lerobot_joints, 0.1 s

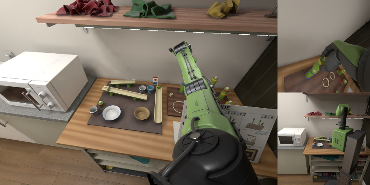R joints 43 57 49 -84 61, 431 -758 232, -2 -13 -99, -15 -98 13, 28, tips 14 24 125, 24 67 126, 6 68 125, -10 43 56. Torso joints 765. Base. Head -40 45. Camera 112 -53 693, 54 -45 -70, -64 -77 0
{"j1.pos": 42.6, "j2.pos": 57.1, "j3.pos": 49.4, "j4.pos": -83.9, "j5.pos": 61.4, "grip.pos": 29, "thumb_x.pos": 14.0, "thumb_y.pos": 24.4, "thumb_z.pos": 124.5, "index_x.pos": 24.2, "index_y.pos": 66.8, "index_z.pos": 125.8, "middle_x.pos": 6.3, "middle_y.pos": 68.1, "middle_z.pos": 125.2, "ring_x.pos": -9.9, "ring_y.pos": 42.9, "ring_z.pos": 55.8, "t1.pos": 765.3, "forward.pos": 0.0, "left.pos": 0.0, "turn_left.pos": 0.0, "pan.pos": -39.9, "tilt.pos": 44.8}

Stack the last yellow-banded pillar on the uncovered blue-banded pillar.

{"j1.pos": 40.6, "j2.pos": 57.2, "j3.pos": 46.8, "j4.pos": -82.4, "j5.pos": 65.2, "grip.pos": 14, "thumb_x.pos": 16.3, "thumb_y.pos": 45.3, "thumb_z.pos": 118.5, "index_x.pos": 22.1, "index_y.pos": 56.4, "index_z.pos": 122.5, "middle_x.pos": 6.0, "middle_y.pos": 58.2, "middle_z.pos": 122.0, "ring_x.pos": -9.9, "ring_y.pos": 42.1, "ring_z.pos": 56.2, "t1.pos": 765.3, "forward.pos": 0.1, "left.pos": 0.0, "turn_left.pos": 0.0, "pan.pos": -39.9, "tilt.pos": 44.8}
